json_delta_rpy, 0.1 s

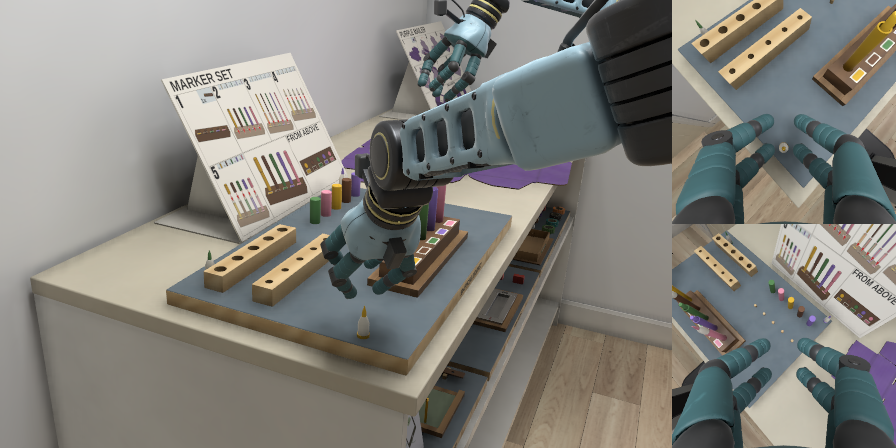R 518 -252 248, 38 39 -84, 71 -71 0, 27, tips 19 -22 131, 19 22 131, -19 22 131, -19 -22 131. L 437 240 102, 38 -39 -84, -71 -71 0, 20, tips 19 18 131, 19 -18 131, -19 -18 131, -19 18 131. Base. Camera 151 905 456, 41 -84 -37, -89 -45 3

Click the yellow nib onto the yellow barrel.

{}
